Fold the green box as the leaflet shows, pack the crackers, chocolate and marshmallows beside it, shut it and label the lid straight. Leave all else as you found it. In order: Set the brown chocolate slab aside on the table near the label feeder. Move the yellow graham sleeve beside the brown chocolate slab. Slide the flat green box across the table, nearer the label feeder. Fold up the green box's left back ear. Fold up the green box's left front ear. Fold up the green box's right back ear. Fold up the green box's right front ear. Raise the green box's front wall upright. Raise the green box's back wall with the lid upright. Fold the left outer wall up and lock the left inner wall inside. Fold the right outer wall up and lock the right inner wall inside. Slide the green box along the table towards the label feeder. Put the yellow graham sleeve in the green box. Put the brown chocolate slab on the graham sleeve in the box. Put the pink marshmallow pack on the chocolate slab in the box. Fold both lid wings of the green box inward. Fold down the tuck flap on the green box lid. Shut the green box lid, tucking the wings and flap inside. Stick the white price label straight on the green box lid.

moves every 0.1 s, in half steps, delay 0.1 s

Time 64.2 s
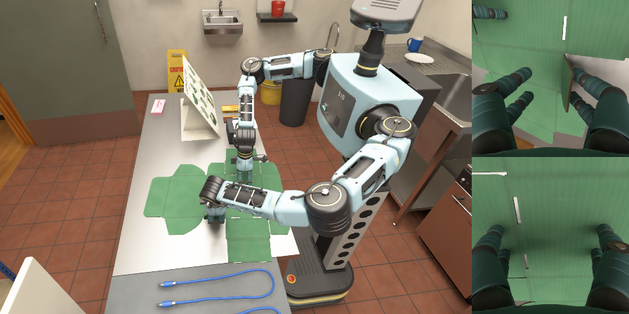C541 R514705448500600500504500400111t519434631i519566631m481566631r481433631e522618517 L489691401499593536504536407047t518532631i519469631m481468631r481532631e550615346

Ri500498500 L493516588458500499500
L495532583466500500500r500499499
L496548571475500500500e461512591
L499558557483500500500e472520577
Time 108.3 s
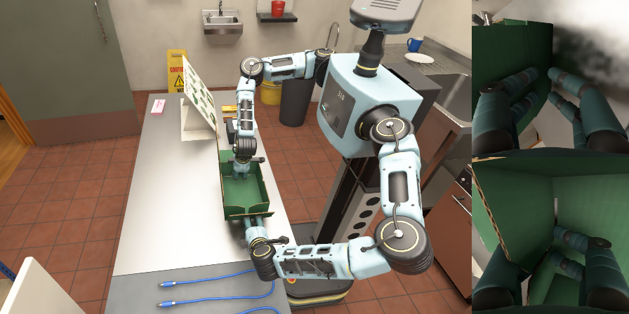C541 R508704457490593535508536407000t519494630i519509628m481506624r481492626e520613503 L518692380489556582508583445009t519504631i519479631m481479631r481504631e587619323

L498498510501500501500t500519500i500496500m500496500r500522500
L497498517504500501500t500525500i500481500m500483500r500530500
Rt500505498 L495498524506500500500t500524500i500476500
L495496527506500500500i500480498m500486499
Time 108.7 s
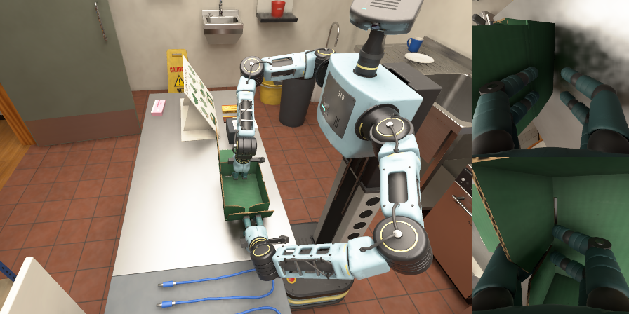C541 R508704457490593535508536407000t519494630i519509628m481506624r481492626e520613503 L518692381489554583507584446043t519529632i519470631m481470632r481530632e587620324

L494494528507500501500i500485498
L494492528507500501500m500498500
L495492527508500500500i500494500
L495490527508502500500r500501500
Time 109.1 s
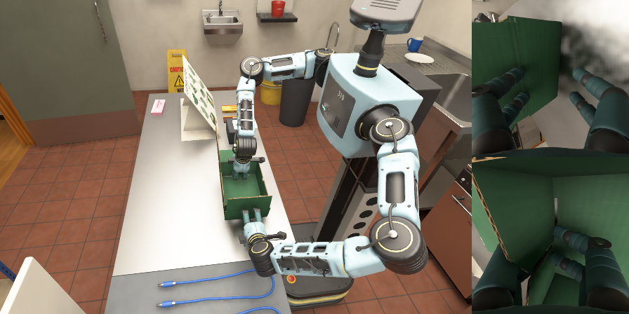C541 R508704457490593535508536407000t519494630i519509629m481506624r481492626e520613503 L517691386489551585507586450060t519535631i519459630m481464631r481535631e585621324

L495490527i500498501
L495490527507502501500i500500501
L497488525504500501500i500501501
L497486525i500501501
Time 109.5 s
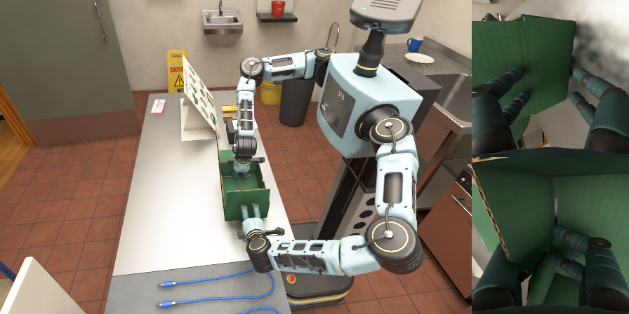C541 R508704457490593535508536407000t519494630i519509628m481506624r481492626e520613503 L516689389489547587506588453059t519535631i519460631m481464631r481536631e584622325

L497482525497500500500i500501501
L498480527
L498480527496500499500i500501500
L500482528496500499500
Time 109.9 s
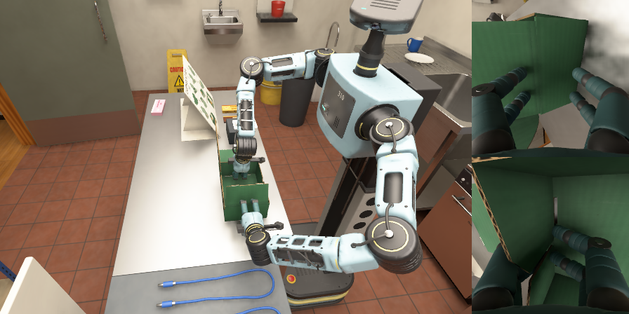C541 R508704457490593535508536407000t519494630i519509628m481506624r481492626e520613503 L516687393489548587506588452056t519535631i519464631m481464631r481536631e584621325

L497486531490500498500
L498488535483500497500
L498492538477500497500
L497492540475500497500m500497500
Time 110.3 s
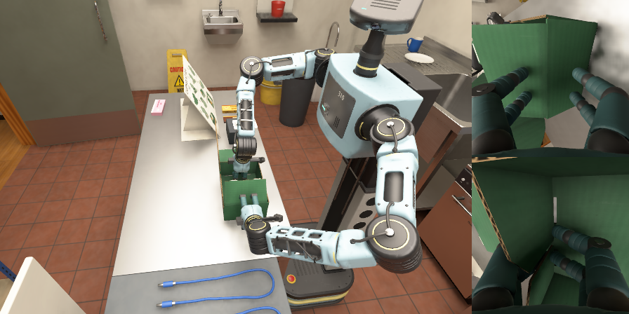C541 R508704457490593535508536407000t519494630i519509629m481506624r481492626e520612503 L515685397490554583507584446055t519535631i519464631m481466631r481536631e583620325

L497496534469500497500
L497498528463500497500m500497500
L498504524456500495500i500501500
L498506521453500495500
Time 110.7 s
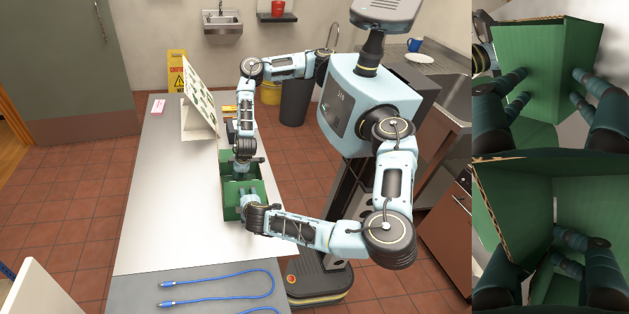C541 R508704457490593535508536407000t519494630i519509629m481506624r481492626e520613503 L515685402491569572509573432056t519535631i519464631m481464631r481536631e579616325

R500504503 L498510518453500495500e450470518
L498512516452500497500e445470523
L498516513451500495500e439470529
L498520513451500495500i500499500m500499501
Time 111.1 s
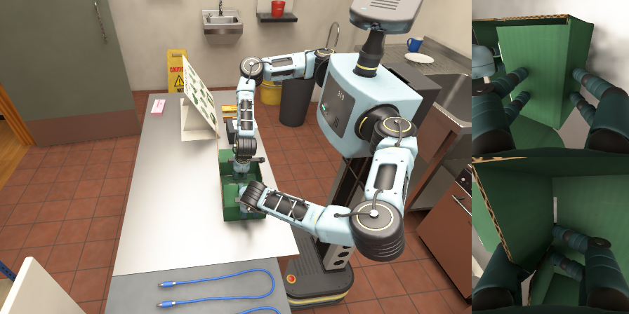C541 R508704457490593535508536407000t519494630i519509629m481506624r481492626e520613503 L515687404494585553511553416055t519535631i519465631m481463631r481536631e571612328

L498528513451500495500
L497536514453500495500
L498530510463500497500
L499520507m500501500
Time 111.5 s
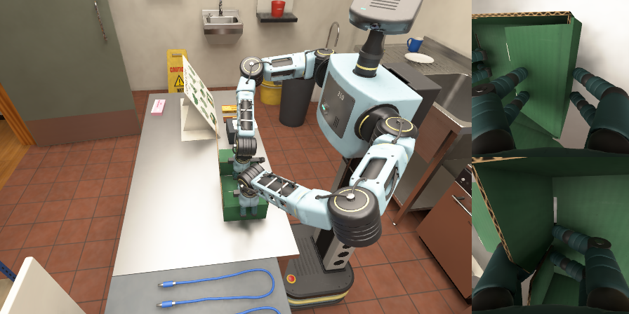C541 R508704457490593535508536407000t519494630i519509629m481506624r481492626e520613503 L514692405497595530512530405056t519535631i519464631m481462632r481536631e561610335

L500508503
Lm500502500
hold
hold
